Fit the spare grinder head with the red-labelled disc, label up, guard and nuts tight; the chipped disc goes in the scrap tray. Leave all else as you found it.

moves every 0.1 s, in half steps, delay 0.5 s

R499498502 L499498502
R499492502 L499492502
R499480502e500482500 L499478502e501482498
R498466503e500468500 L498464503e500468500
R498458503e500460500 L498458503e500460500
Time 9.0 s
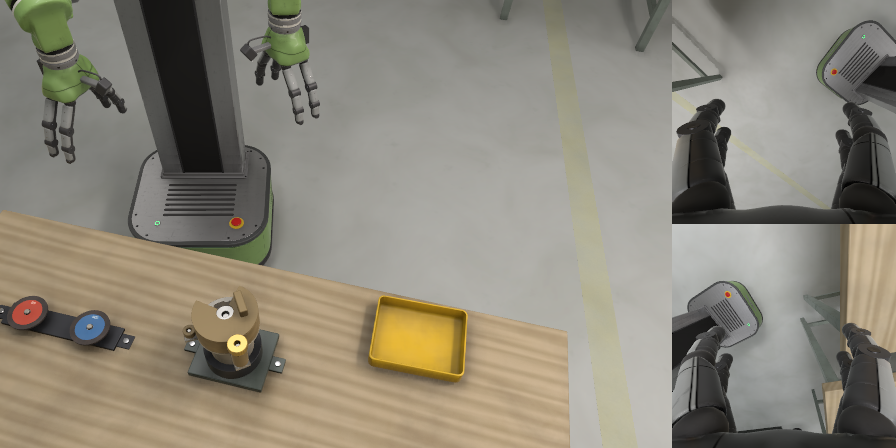C551 R393686448500600500460500408126t518426647i518574647m482574647r482426647e366651515 L483686476499600495441504581126t518574647i518426647m482426647r482574647e454654544

R498462503e501464498 L499464502e500464500
R499476502e501478498 L499476502e500476500
Re500490500
L499498502
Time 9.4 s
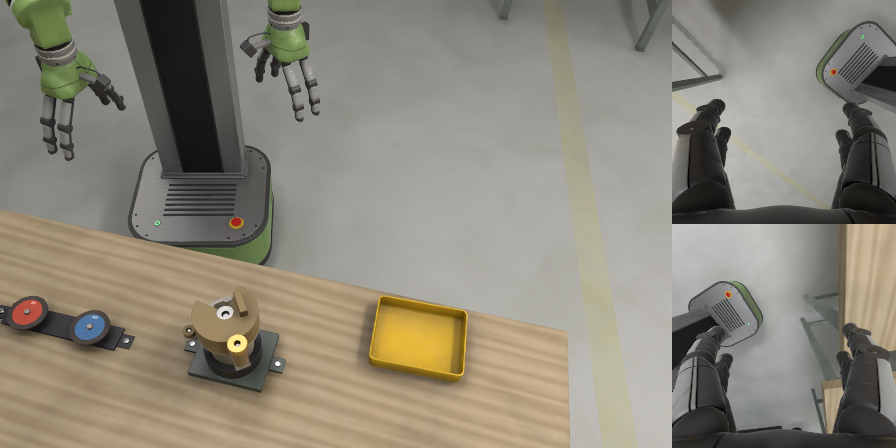C551 R393681448500600500460500408126t518426647i518574647m482574647r482426647e366646514 L483681476499600495441504581126t518574647i518426647m482426647r482574647e454650544

hold
hold
hold
R499490502492500497500
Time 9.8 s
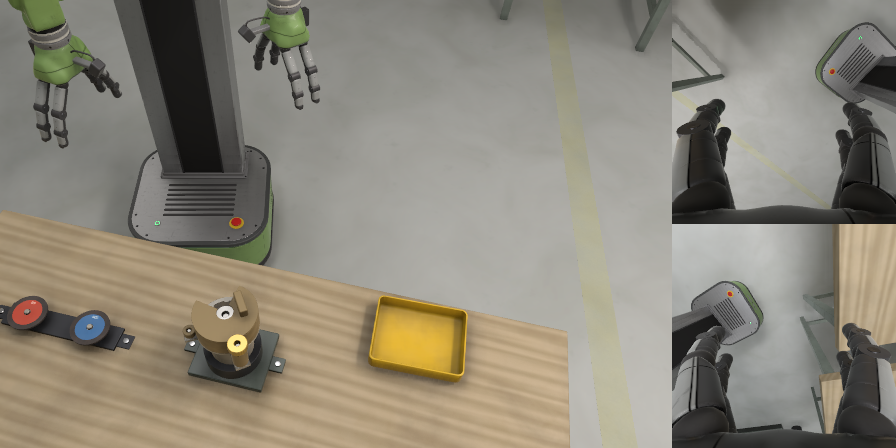C551 R393676448500600500460500408126t518426647i518574647m482574647r482426647e366641514 L483676476499600495441504581126t518574647i518426647m482426647r482574647e454644544

R499478502485500493500
R500462500473500489500
R501450498466500486500
R500450497466500486500
R498456499469500488500
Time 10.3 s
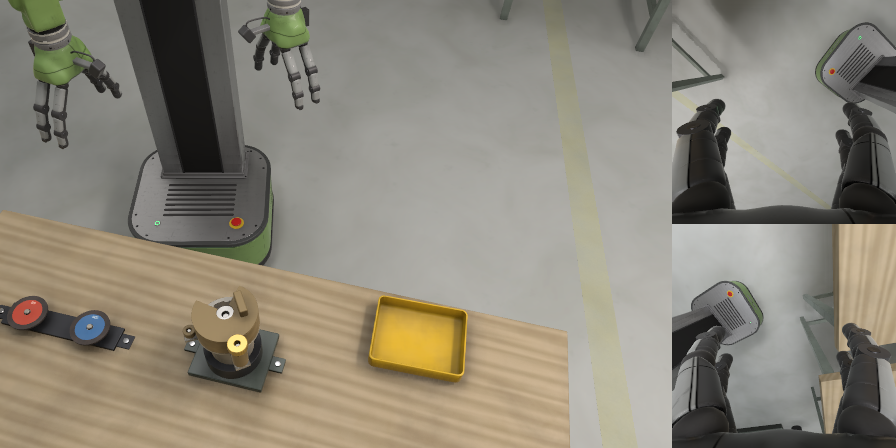C551 R393676448501600498460499408126t518426647i518574647m482574647r482426647e365642515 L483676476499600495441504581126t518574647i518426647m482426647r482574647e454644544

R498470499477500490500
R500482500487500494500
R500490500
hold
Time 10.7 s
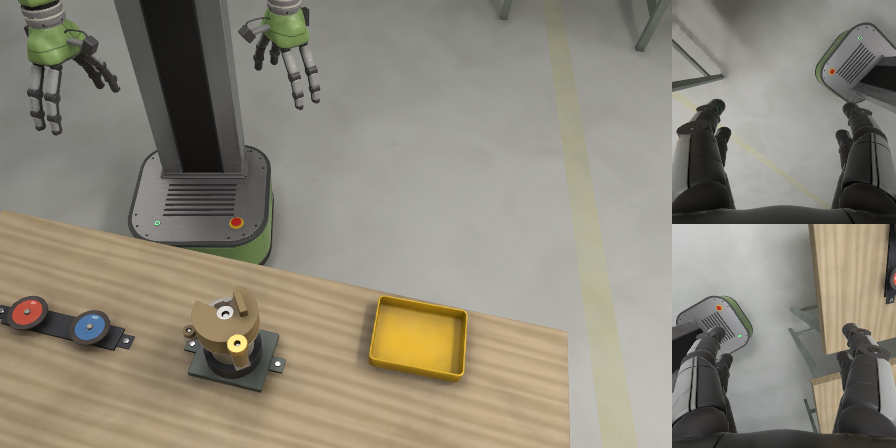C551 R394667446509597478459484410126t518426647i518574647m482574647r482426647e363649521 L483676476499600495441503581126t518574647i518426647m482426647r482574647e454644544

hold
hold
hold
hold
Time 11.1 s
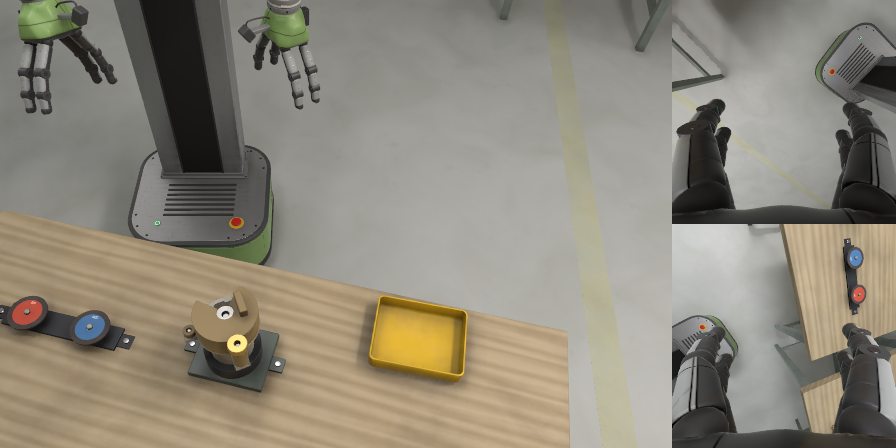C551 R394662445515592464458473413126t518426647i518574647m482574647r482426647e362653523 L483676476499600495441504581126t518574647i518426647m482426647r482574647e454644544

R498500503
hold
R498498503
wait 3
B501501500
B503506498
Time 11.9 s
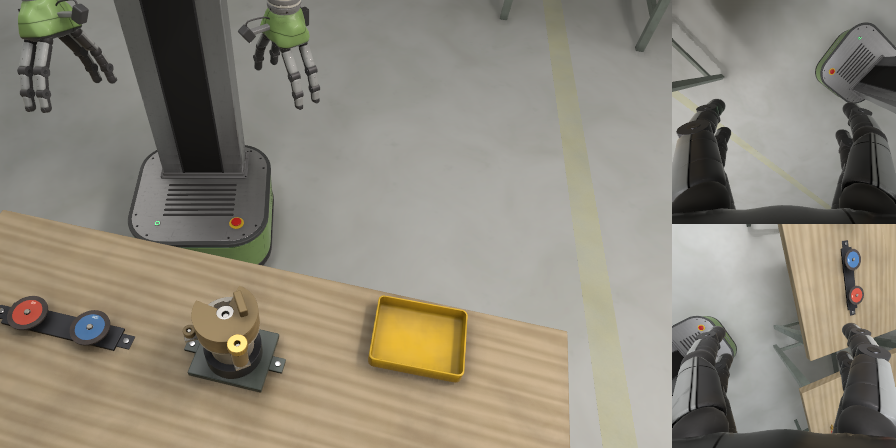C551 R394661446514592465458473413126t518426647i518574647m482574647r482426647e362653523 L483676476499600495441504581126t518574647i518426647m482426647r482574647e454644544

B507512496
B511518494
B514524493
R507500498500500500500 B517531491
B521536489
B524541488
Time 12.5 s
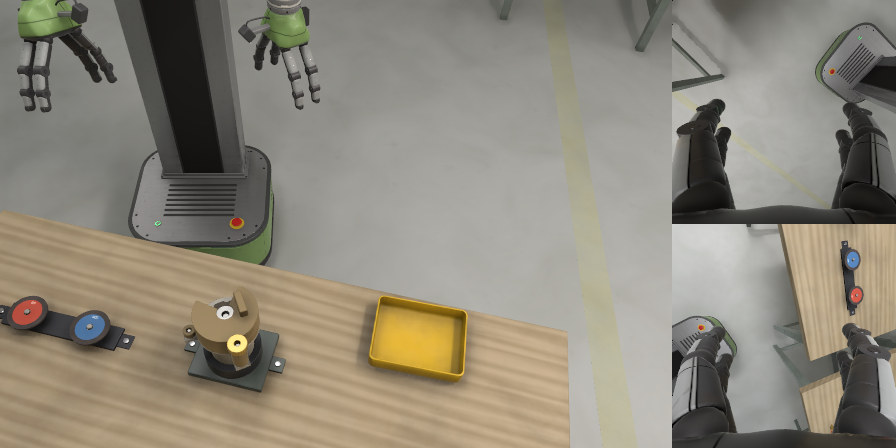C551 R394661445515592465458473413126t518426647i518574647m482574647r482426647e364653522 L483676475499600495442504581126t518574647i518426647m482426647r482574647e457644542

B526545486
R502500501 B529550485
B531553484
B533556483
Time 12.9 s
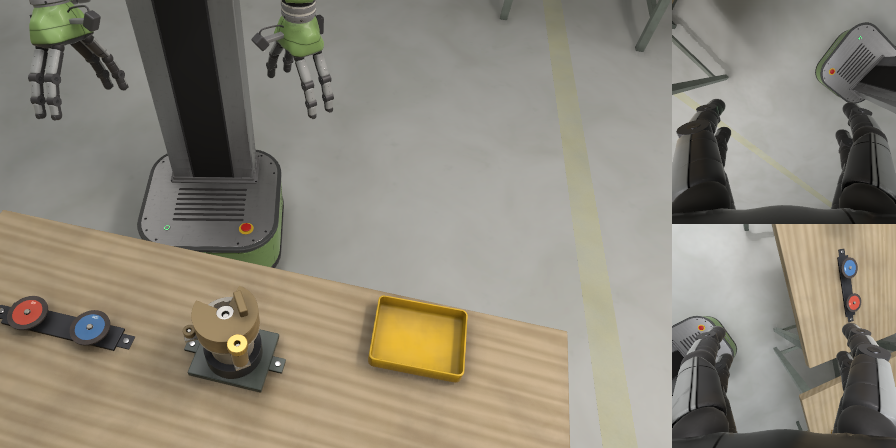C551 R403661439514592464456473414126t518426647i518574647m482574647r482426647e376653516 L493676467499600495444504583126t518574647i518426647m482426647r482574647e469644534

B535558482
B536561481
B536562481
B536562481
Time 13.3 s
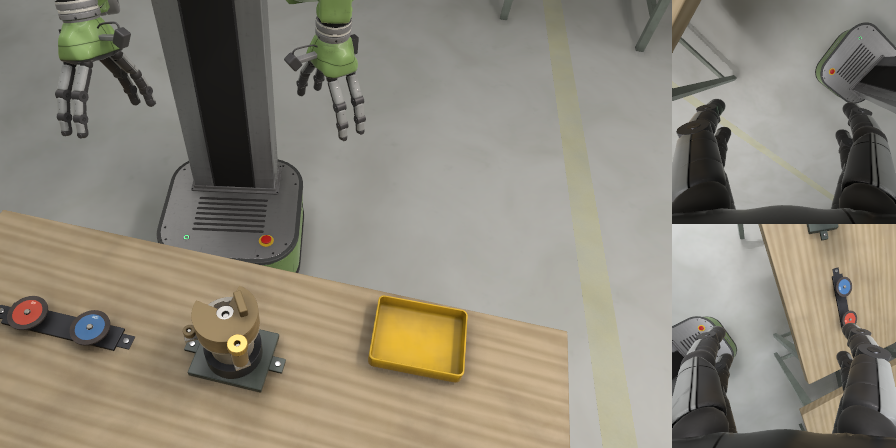C551 R418661428512592464452473416126t518426647i518574647m482574647r482426647e395653505 L509676452499600495447504585126t518574647i518426647m482426647r482574647e489644519

B536562481
B536562481
B536560482
B534558483
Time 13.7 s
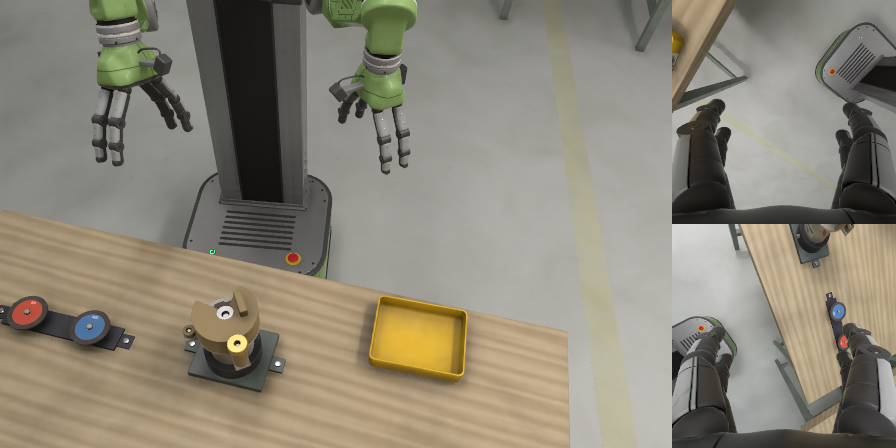C551 R436661412510592463448473419126t518426647i518574647m482574647r482426647e418653491 L528676431498600495452504588126t518574647i518426647m482426647r482574647e512644499

B533555483
B531552484
B528548485
B525544487
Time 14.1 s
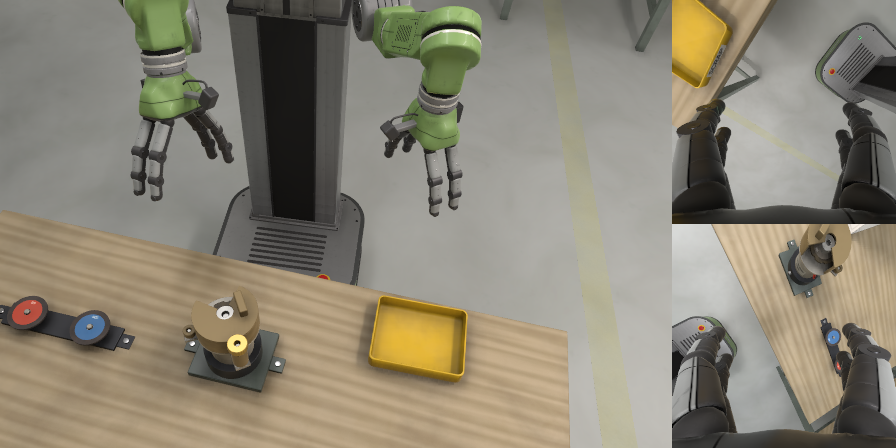C551 R454661396508592462443473422126t518426647i518574647m482574647r482426647e440653475 L548676409498600495457504590126t518574647i518426647m482426647r482574647e534644478

B523539488
B520534490
B517529491
B513523493
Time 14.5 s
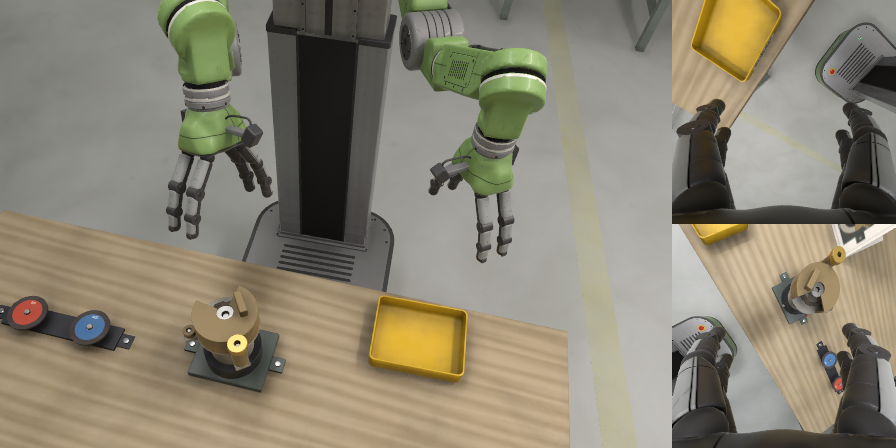C551 R470662379506592462439473425126t518426647i518574647m482574647r482426647e458653460 L563677388498600495462503592126t518574647i518426647m482426647r482574647e553644459

B509516495
B506510497
hold
hold
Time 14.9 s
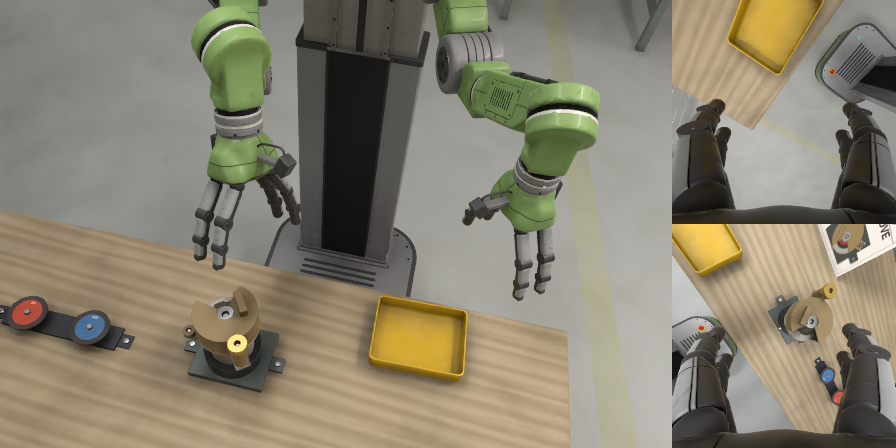C551 R479661368505592462437473427126t518426647i518574647m482574647r482426647e470653450 L573676374497600495465503594126t518574647i518426647m482426647r482574647e565644446

hold
hold
hold
hold
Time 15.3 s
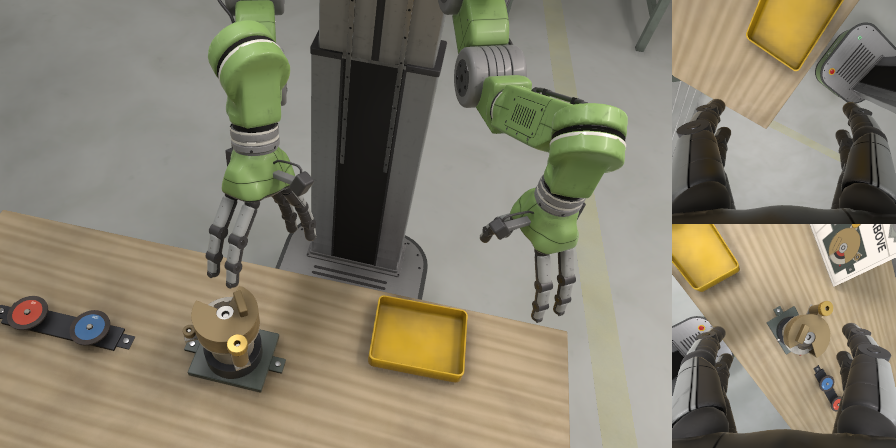C551 R483661364504592462436473428126t518426647i518574647m482574647r482426647e474653447 L577676368497600495466503594126t518574647i518426647m482426647r482574647e568644441

R497498495498488506500t500505500i500495500m500495500r500505500 L502498494494512498500t500495500i500505500m500505500r500495500
R489498489497474513500t500511500i500489500m500489500r500511500 L500496487487530494500
R480496480495454522500t500511500i500489500m500489500r500511500 L497492475477552487500t500495500i500505500m500505500r500495500e497522510
R472494471495438529500t500509499i500489499m500489499r500511499 L490490464469572481500t500497500i500504500m500504500r500496500e495526516
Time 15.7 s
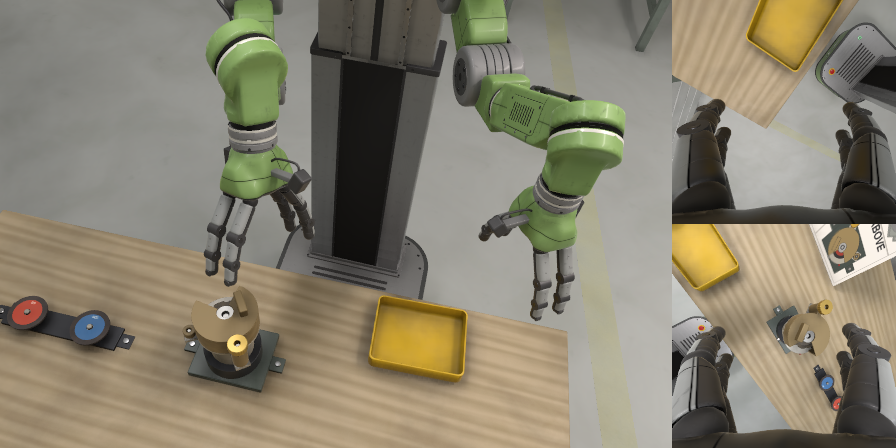C551 R482661364504592462436473428126t518426647i518574647m482574647r482426647e474653447 L576676369498600495466504594126t518574647i518426647m482426647r482574647e568644441

R472496471495436529500t500507500i500489500m500489500r500511500e496490486 L465488457470584479500t500497501i500507502m500507502r500493502e494524511
R477498474495446526500t500505500i500489500m500489500r500511500e493486489 L438488456476590479500t500483504i500527504m500527504r500473504e492514501
R485496480495462519500t500506500i500488500m500488500r500512500e495490493 L414488458480592480500t500499500i500501500m500501500r500499500
R490496490496476512500t500507500i500489500m500489500r500511500e497496495 L400490462485592480500t500490501i500515501m500515501r500485501
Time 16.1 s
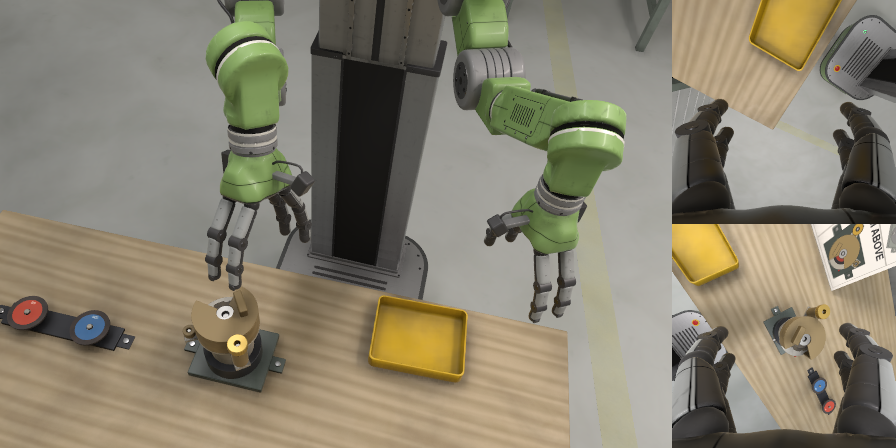C551 R481661362503592461448469420115t518434647i518565647m482565647r482435647e473652445 L577676366499599489481511598122t518569647i518431647m482431647r482569647e568647442

R494498498t500508500i500489500m500489500r500511500e497500498 L404488470489586479500t500508498i500486497m500486497r500514497
R499498502499498502500t500508500i500488500m500488500r500512500e498500499 L415488479490578480500t500506498e486496476
R500498503500500500500t500509500i500489500m500489500r500511500e498500499 L431490487494566482500
R500500503t500509500i500495500m500495500r500505500e500502497 L448494492496552486500
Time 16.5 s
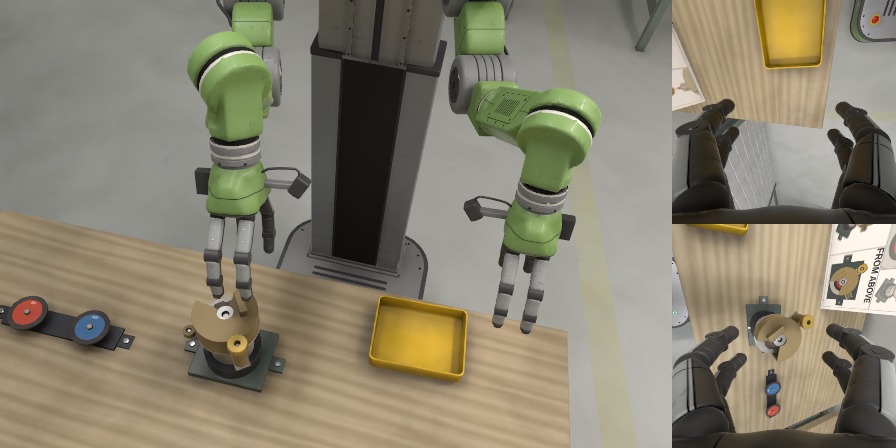C551 R476661355502591460494460409093t518443647i518552647m482552647r482448647e472649442 L567674355500595469545527585096t518559649i518446650m482446650r482554650e566650443

Rt500509500i500496500m500496500r500504500 L465494496496536492500
Rt500502500i500498500m500498500r500502500 L480496500498522496500
Rt500510498i500482496m500482496r500518496 L492496501498510499500
Rt500502500i500499500m500499500r500501500 L496498502
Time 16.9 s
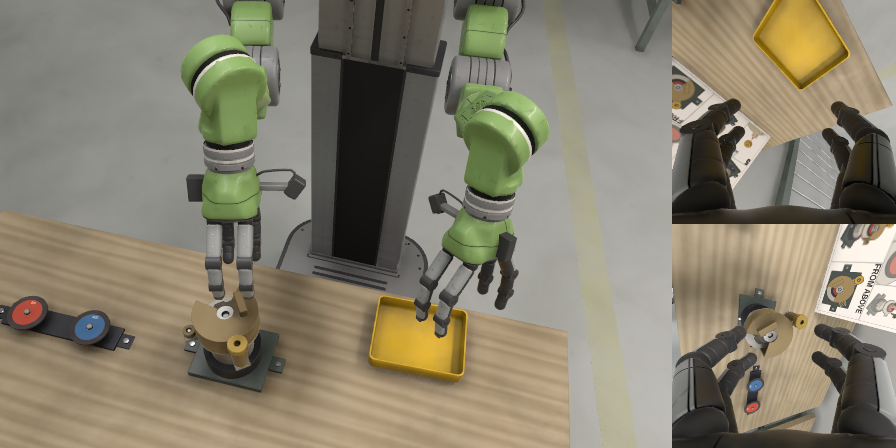C551 R475661354501591459502459409069t518453647i518538647m482538647r482462647e472649442 L548672349494593464589521540112t518565647i518437648m482437648r482563648e563649438

Rt500502500i500501500m500501500r500499500
Rt500501501i500508502m500508502r500492502 L500498503500500500500
hold
hold
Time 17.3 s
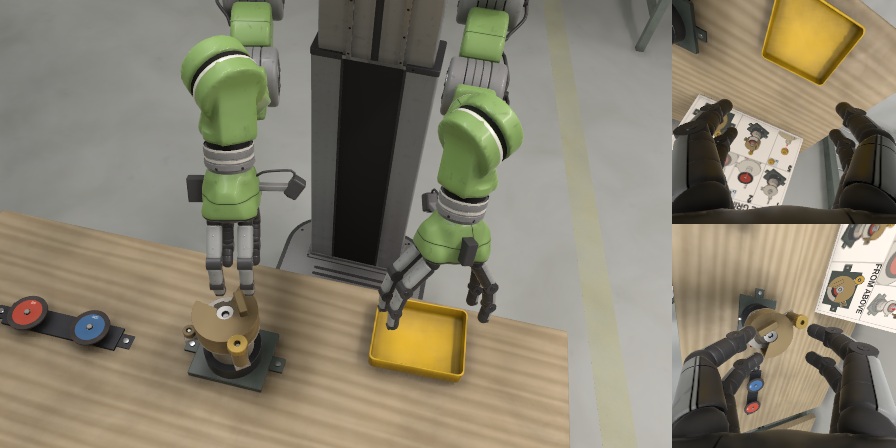C551 R475661354502591459502459409056t518461647i518533647m482533647r482467647e472649442 L541671347491593464597516517116t518566647i518434647m482434647r482566647e562648437

Ri500501500m500501500r500499500
hold
hold
L499498504
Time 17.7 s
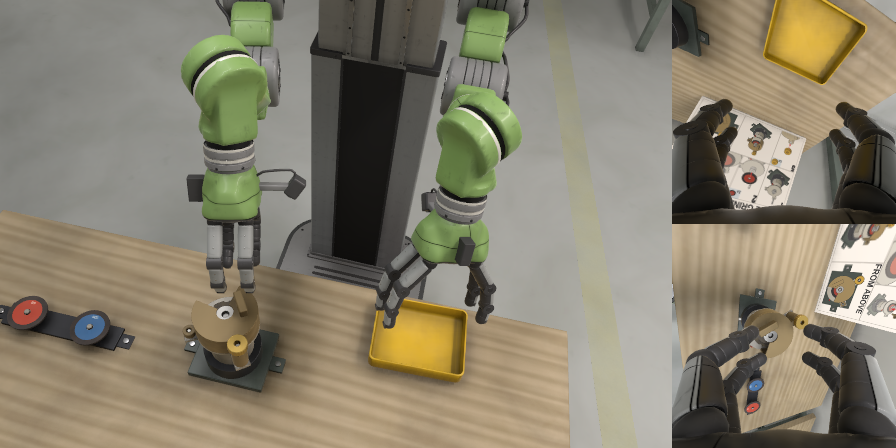C551 R475661354502591459502459409049t518466647i518531647m482531647r482469647e472649442 L541671348491593464597516516116t518566647i518434647m482434647r482566647e562648437

hold
L500498503
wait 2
R499502494505508497500t500506500i500494500m500494500r500506500
R501508483513518493500t500511500i500488500m500488500r500512500
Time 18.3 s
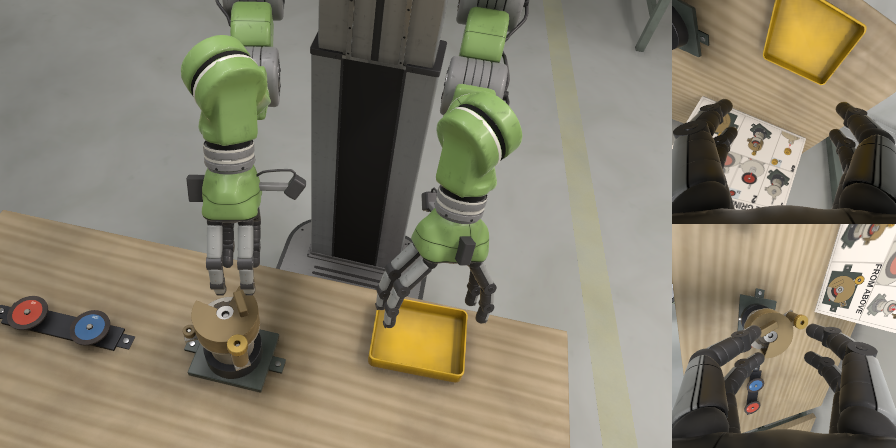C551 R475661354502591459502459409050t518467647i518533647m482533647r482467647e472649442 L541670348491593464597516516116t518566647i518434647m482434647r482566647e562648437

R502518466524536489500t500512500i500487500m500487500r500513500
R501528450534552486500t500506499i500492498m500492498r500508498
R502532443537560488500t500519493i500473489m500473489r500527489
R501532444536560490500t500503499i500495499m500495499r500505499
R501528457529550495500t500513495i500482493m500482493r500518493
R499522472520536498500t500493504i500511505m500511505r500489505
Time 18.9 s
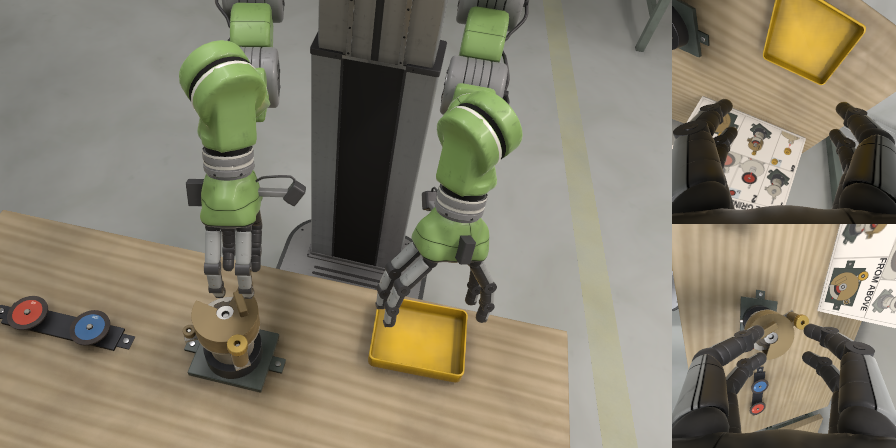C551 R475663350501595468487469406030t518477647i518523647m482523647r482477647e472645435 L541670348491593464597516516116t518566647i518434647m482434647r482566647e562648437

R498524486510522500500
R498526496503510500500
R499524502
R500518503t500499500
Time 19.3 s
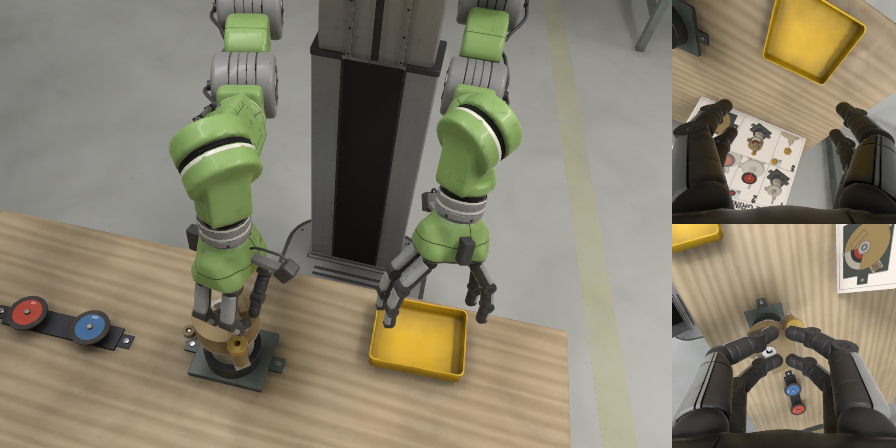C551 R475670340500600493450494413005t518487644i518509643m482509643r482491643e473633415 L541671347491593464597516516116t518566647i518434647m482434647r482566647e562648437

R500510503
hold
hold
hold
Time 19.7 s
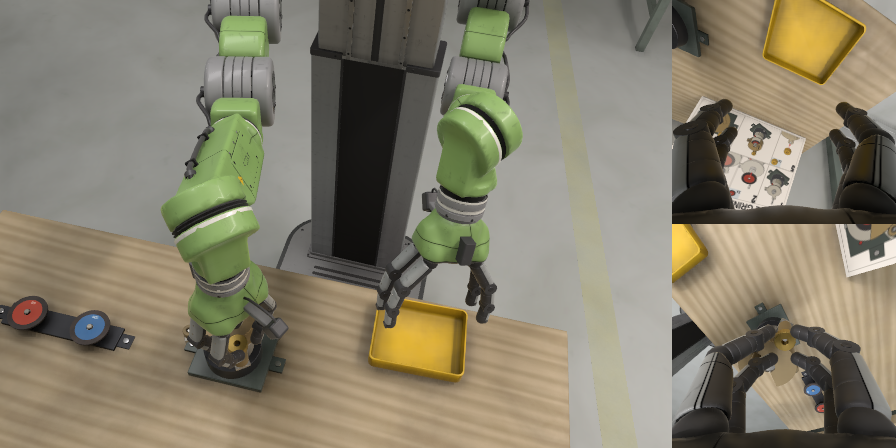C551 R475676337500600501439501421019t518482647i518518646m482518646r482482646e473633411 L541670348491593464597516516116t518566647i518434647m482434647r482566647e562648437

hold
hold
hold
hold
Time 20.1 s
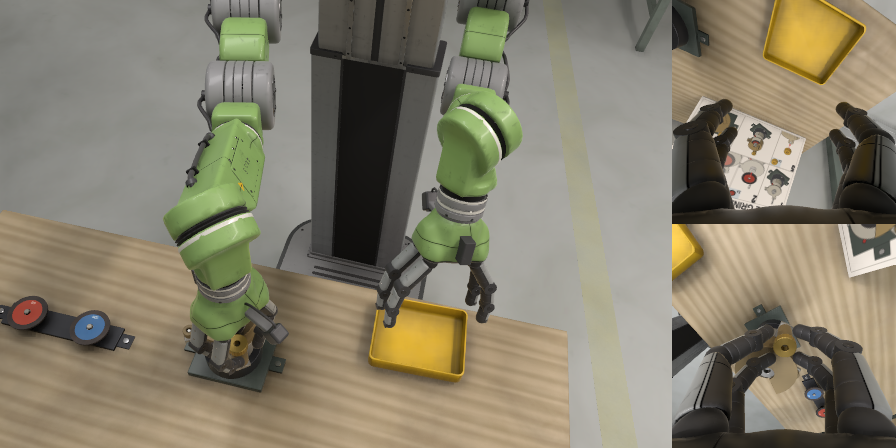C551 R475677337500600500439500421020t518482647i518518646m482518647r482482647e473634412 L541670348491593464597516516116t518566647i518434647m482434647r482566647e562648437

R498498503500498500500t500505500i500495500m500495500r500505500
R498496503500496500500
R499498504500496500500t500505500i500495500m500495500r500505500
R499498504500496500500t500505500i500495500m500495500r500505500
R499498504500496500500t500505500i500495500m500495500r500505500
R500498503500496500500t500505500i500495500m500495500r500505500
R500498503500496500500t500505500i500500499m500495500r500505500
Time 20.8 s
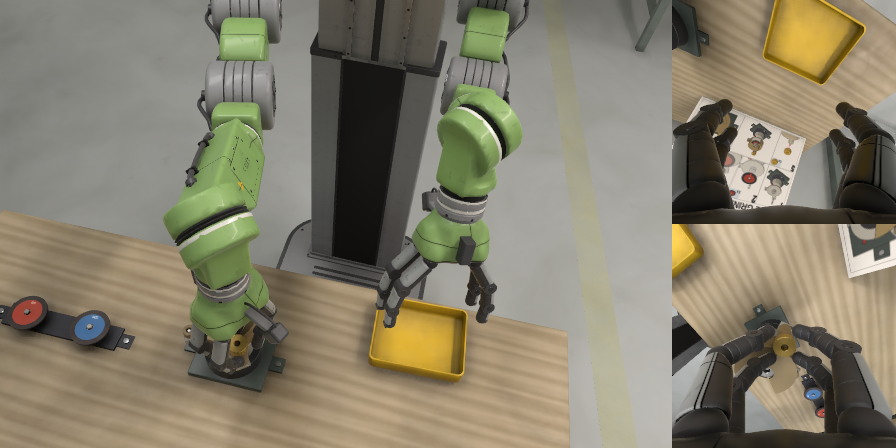C551 R475677337500600500440500420014t518485647i518515647m482515647r482485647e473634412 L541670348491593464597516516116t518566647i518434647m482434647r482566647e562648437

R500498503500488500500t500500499m500500499r500505500
R499498504500448500500t500503499i500494498m500495498r500504498
R500498503500406500500t500507496i500488496m500489495r500509495
R499498502500388500500t500509497i500485495m500487495r500512494
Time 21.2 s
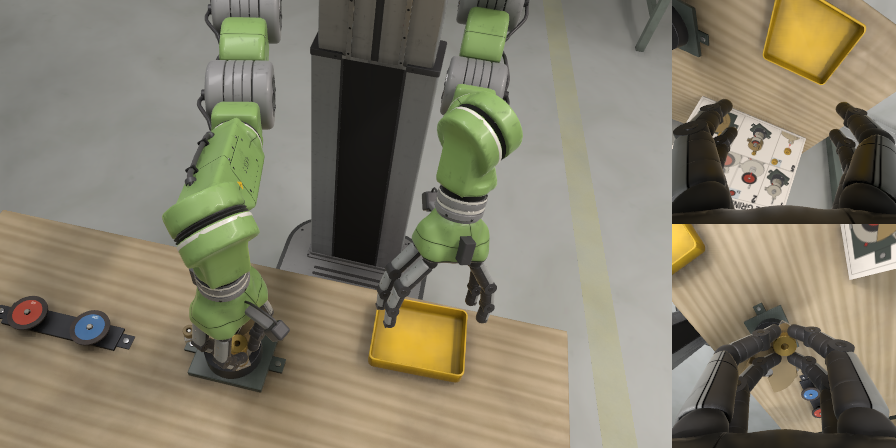C551 R475677337500600500443500418003t518491647i518511647m482510647r482491647e473634412 L541670348491593464597516516116t518566647i518434647m482434647r482566647e562648437

R500498503500384500500t500508497r500511495e500478503 Le500502497
R500496503500384500500
R500498503500382500500i500488495
R502498504498382499500
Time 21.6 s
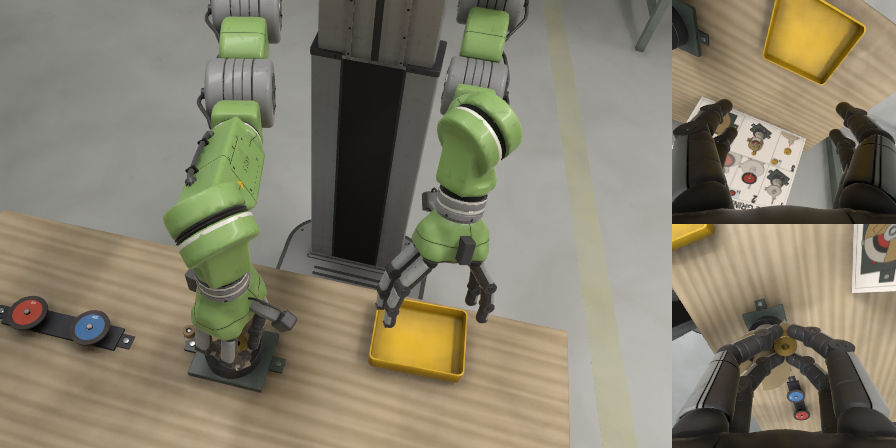C551 R475677337500600500476500403000t519494646i518510646m482508646r482493646e473632412 L541670348491593464597516516116t518566647i518434647m482434647r482566647e562648437

R502496504500384500500m500490495
R501498506500384500500
R501498506500382500500
R501496506500384500500
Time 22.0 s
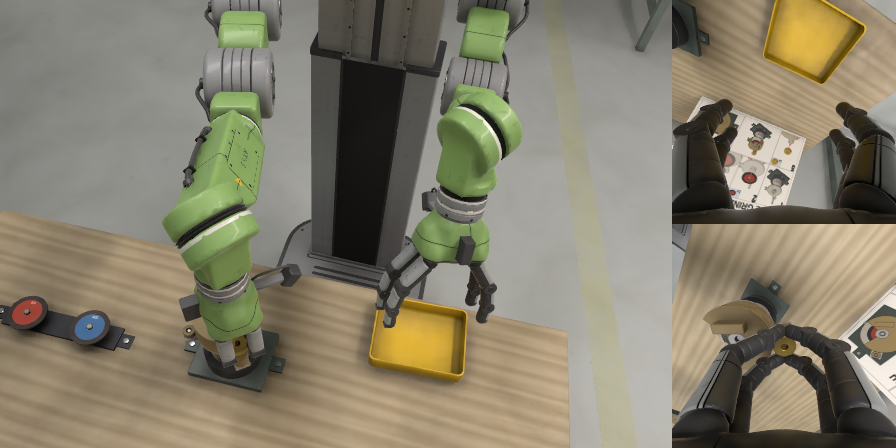C551 R475677337500600500559500419000t519495646i518508646m482506646r482494646e473628413 L541671348491593464597516516116t518566647i518434647m482434647r482566647e562648437

R501498506500384500500
R501498506500384500500
R501496506500382500500
R499496504500384500500e500494497
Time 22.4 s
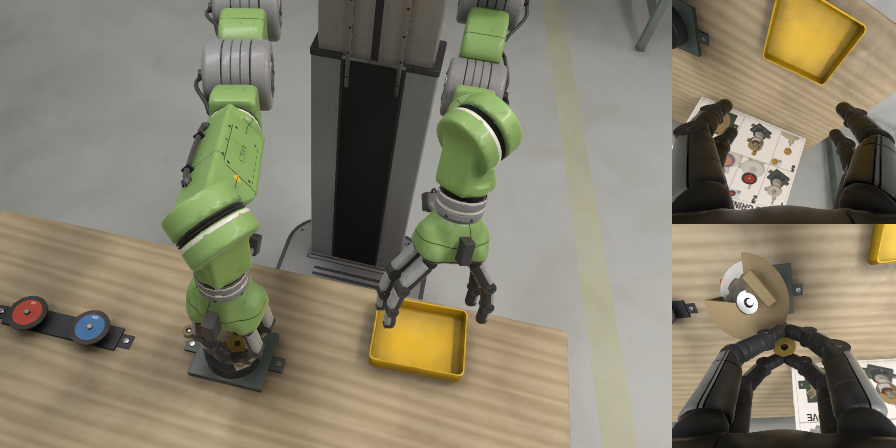C551 R475677336500600500600500494000t519495646i518508646m482506646r482494646e473625414 L541671348491593464597516516116t518566647i518434647m482434647r482566647e562648437

R499498504500384500500e500504497
R499496504500384500500
R499496504500382500500e500496497
R499498504500382500500e500502497
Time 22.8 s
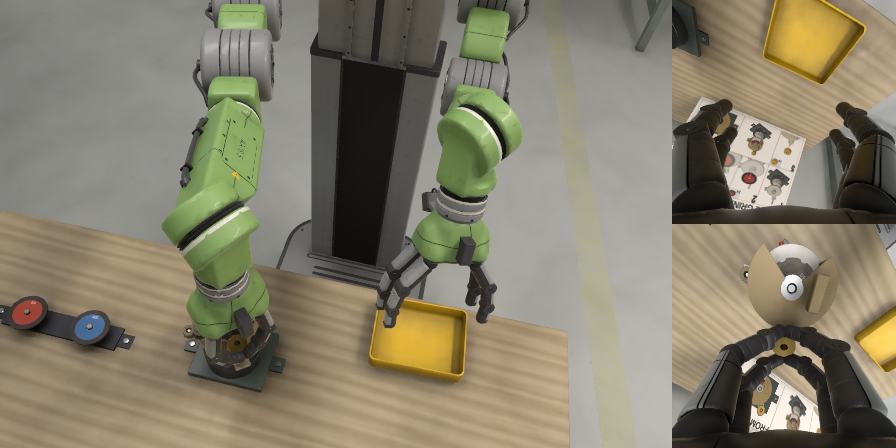C551 R475677337500600500569500573000t519495646i518507646m482506646r482493646e473621414 L541671348491593464597516516116t518566647i518434647m482434647r482566647e562648437

R499498504500384500500e500500497
R499496504500384500500e500500497
R499496504500384500500
R500498503500382500500
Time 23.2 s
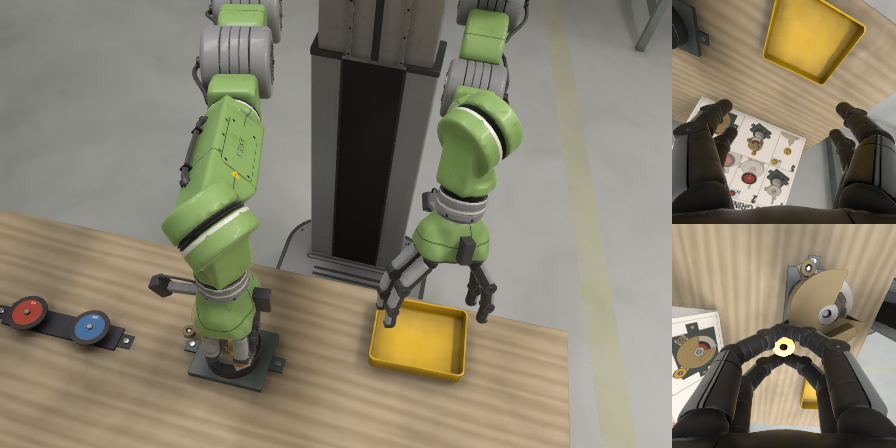C551 R475677337500600500477500597000t519495646i518507646m482506645r482493646e473621414 L541671348491593464597516516116t518566647i518434647m482434647r482566647e562649437

R500498503498382499500
R499496504498384499500
R499496504500392500500
R500498503500432500500
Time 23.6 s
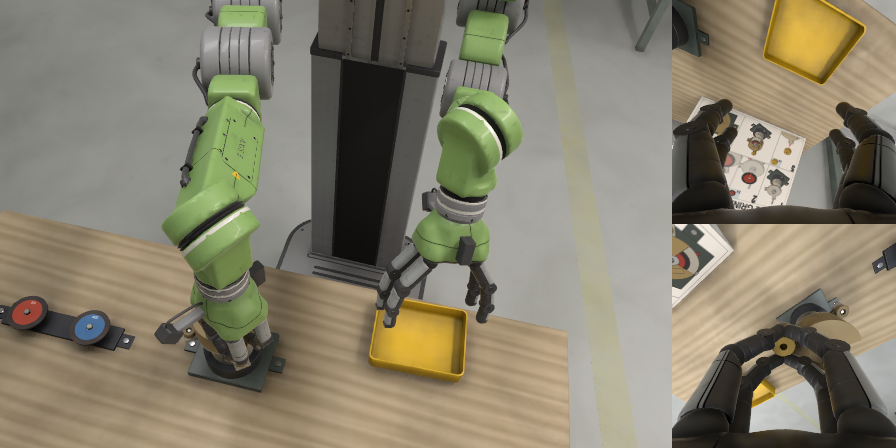C551 R475677337500600500416500555000t520495646i518507646m482505645r482493646e473621414 L541671348491593464597516516116t518566647i518434647m482434647r482566647e562649437

R500498503500474500500
hold
hold
R500498503500504500500t499505498i500490496m500492497r500509496
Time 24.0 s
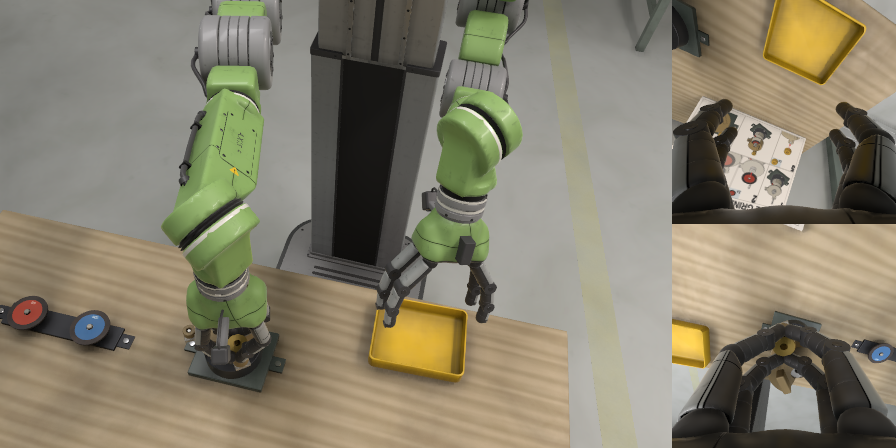C551 R475677337500600500404500473000t520495646i518508646m482506646r482494646e473617414 L541671348491593464597516516116t518566647i518434647m482434647r482566647e562649437

Rt499502498i500494497m500496498r500505497e500506497
R500498503500504500500t499495500i500501499m500503500r500498499
R500498503500514500500t499491500i500506500m500508500r500493500
R500498503500552500500t499491501i500507501m500508501r500492501
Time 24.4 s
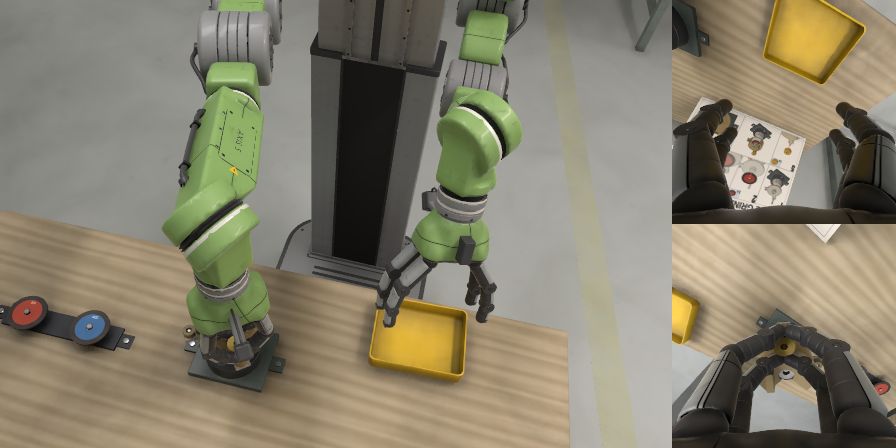C551 R475677337500600500407500462000t520495646i518507646m482506646r482494646e473616414 L541670348491593464597516516116t518566647i518434647m482434647r482566647e562649437

R499498504500594500500t499493501i500507501m500508501r500492501
R499498504500614500500t500498501r500496501
R498500503500616500500i500501500m500501500r500499500
R499500502500616500500t500501500i500499500r500501500
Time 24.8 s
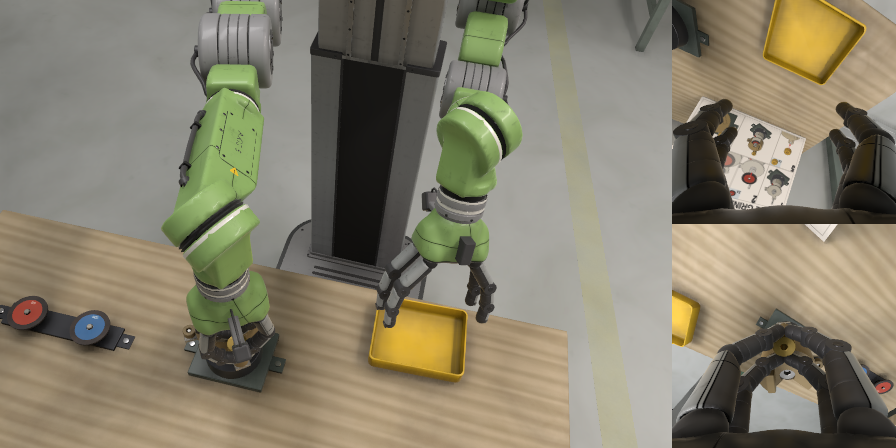C551 R475677337500600500405500468002t519491646i518509646m482508646r482492645e473617414 L541670348491593464597516516116t518566647i518434647m482434647r482566647e562649436

R499498502500618500500
R500498503500618500500m500499500
R500498503500618500500
R500498503500616500500
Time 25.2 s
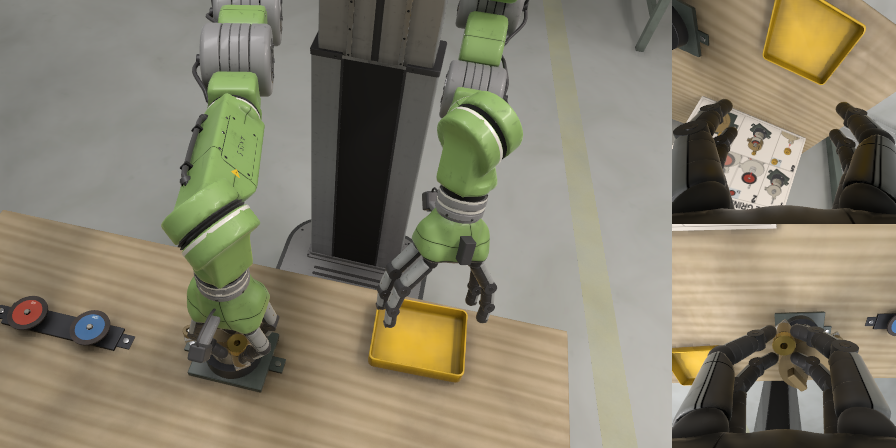C551 R475677337500600500410500543015t518485647i518515647m482516646r482485647e472622414 L541670348491593464597516516116t518566647i518434647m482434647r482566647e562649436

R500498503500616500500
R499500504500618500500
R500498503500618500500
R499498502500616500500
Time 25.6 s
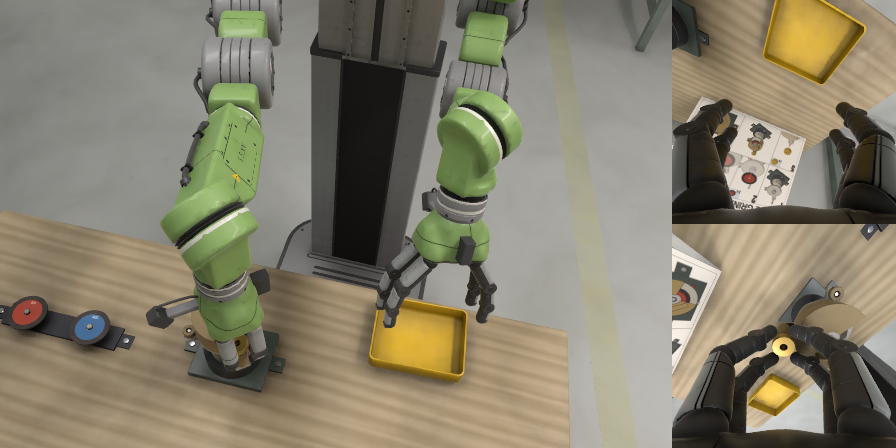C551 R475677337500600500487500599013t518485647i518514647m482515646r482486646e472627413 L541670348491593464597516516116t518566647i518434647m482434647r482566647e562649436

R499498502500616500500
R499500504500618500500
R499500504500618500500
R500498503500616500500
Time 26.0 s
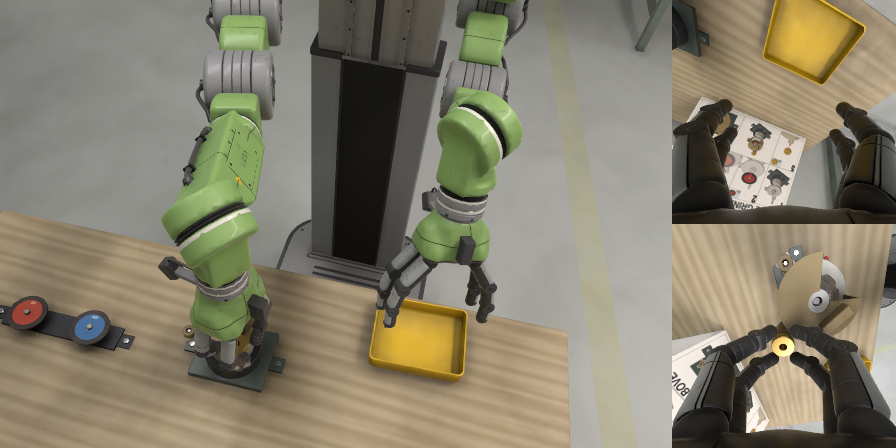C551 R475677337500600500560500580013t518485647i518514647m482514646r482486646e473631412 L541670348491593464597516516116t518566647i518434647m482434647r482566647e562649436

R500496503500616500500
R500498503500618500500
R499498502500618500500
R500500503500616500500
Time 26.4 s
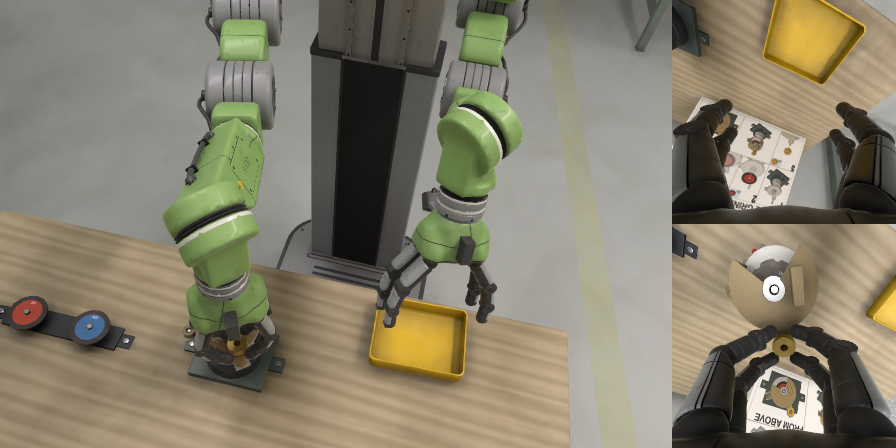C551 R475677337500600500600500505013t518485647i518514647m482514646r482486646e473635412 L541670348491593464597516516116t518566647i518434647m482434647r482566647e562649436

R499498504498616499500
R499498504498618499500
R498498503500618500500
R500498503500616500500
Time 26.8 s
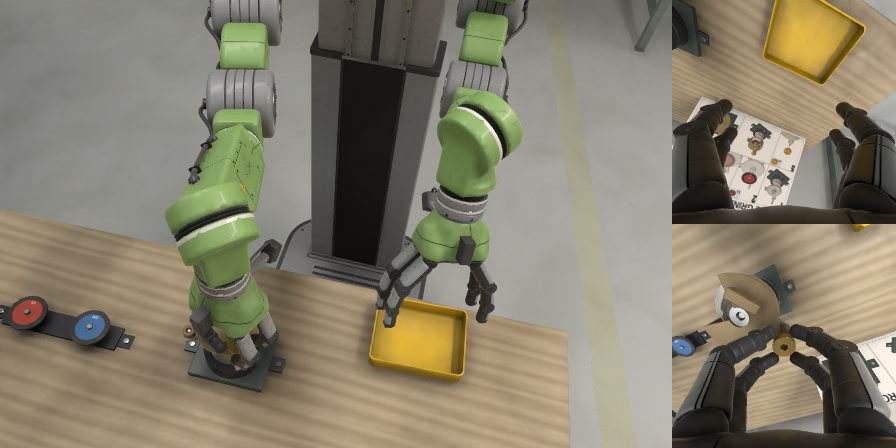C551 R475677337499600500567500426013t518485647i518514647m482514646r482486646e473637410 L541670348491593464597516516116t518566647i518434647m482434647r482566647e562649436

R500498503500608500500
R500498503500568500500
R498498503500524500500
hold
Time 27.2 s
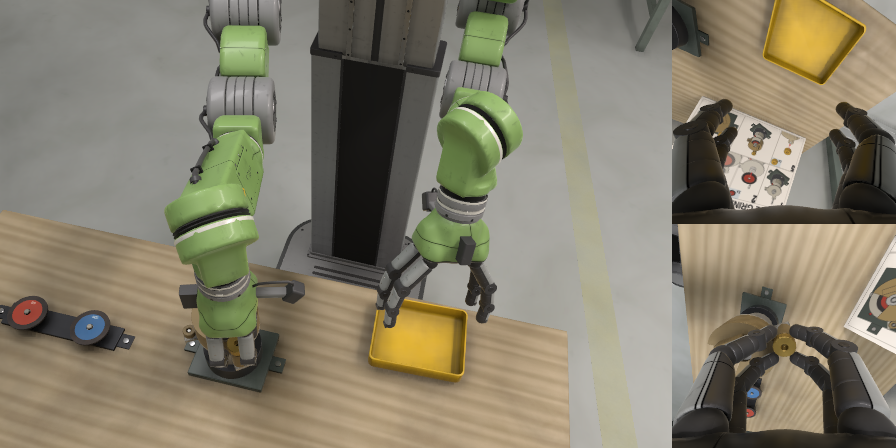C551 R475677337500600500486500401013t518485647i518514647m482514646r482486646e473640410 L541670348491593464597516516116t518566647i518434647m482434647r482566647e562649436

hold
Rt500503500i500497500m500498500r500502500
R501498506498496499500t500506500i500495500m500495500r500504500
R501498506498494499500i500495500r500505500
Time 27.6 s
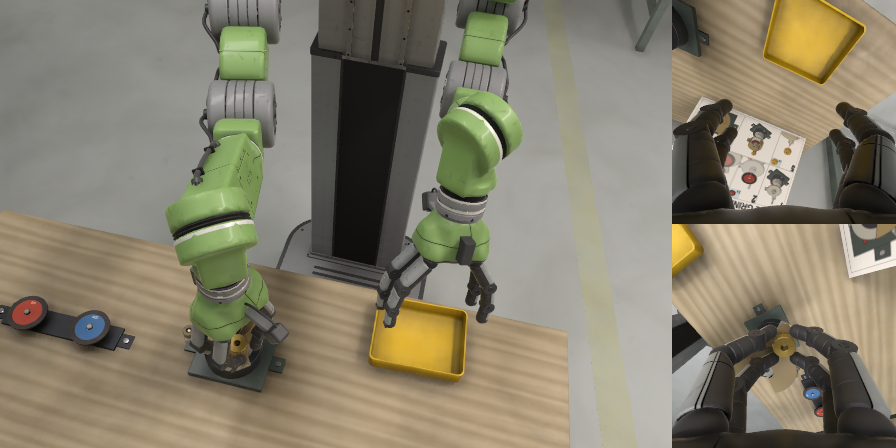C551 R475677337500600501438500421013t518485647i518514647m482514646r482486646e473640409 L541671348491593464597516516116t518566647i518434647m482434647r482566647e562649436

R500498503500488500500t500506500i500495500m500495500r500505500
R500498503500448500500t500501500i500500499m500500499r500505500
R499498504500406500500t500502499i500498499m500499500r500501500
R499498504500388500500t500505498i500493498m500494498r500506498
R500496503500384500500t500507497i500489496m500491497r500508496e499484504 Le500502497
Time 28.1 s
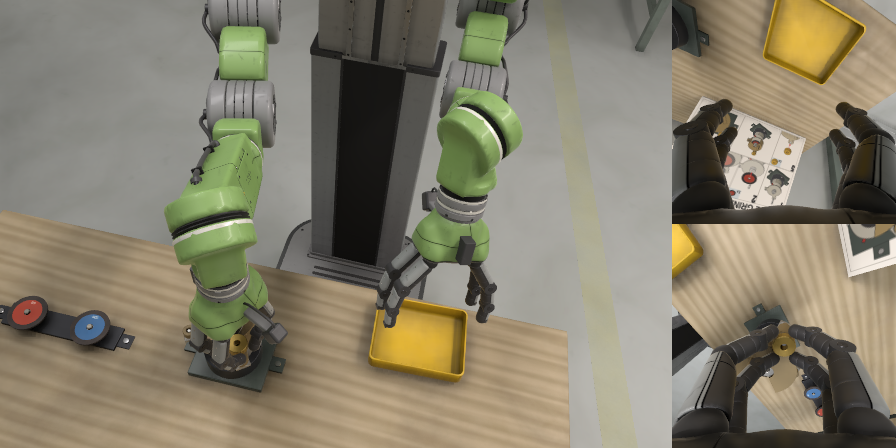C551 R475677337500600500440500420006t518489647i518512647m482512647r482488646e473641410 L541670348491593464597516516116t518566647i518434647m482434647r482566647e562649436

R500498503500382500500
R500496503498382499500i500492497
R501496506498382499500
R501496506500382500500
